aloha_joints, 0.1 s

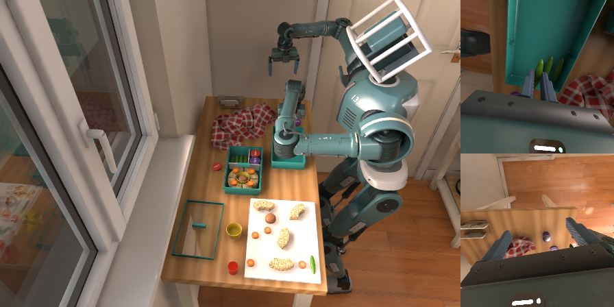R joints 121 84 -109 115 -83 100 -70, 359 -402 153, 0 -1 -100, -98 -19 1, 110. L joints 83 0 -86 100 -97 95 10, 328 -89 67, 1 1 -100, 100 0 1, 14. Torso joints 414. Base. Camera 438 1136 1099, 9 -71 -70, -100 -10 -3
[1.444, -0.004, -1.506, 1.750, -1.696, 1.666, 0.170, 0.13, 2.113, 1.470, -1.904, 2.011, -1.441, 1.744, -1.222, 1.00, 0.414, 0.000, 0.000, 0.000]

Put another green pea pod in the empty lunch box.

[1.438, -0.003, -1.512, 1.749, -1.702, 1.661, 0.169, 0.11, 2.113, 1.470, -1.904, 2.011, -1.441, 1.745, -1.222, 1.00, 0.414, 0.000, 0.000, 0.000]
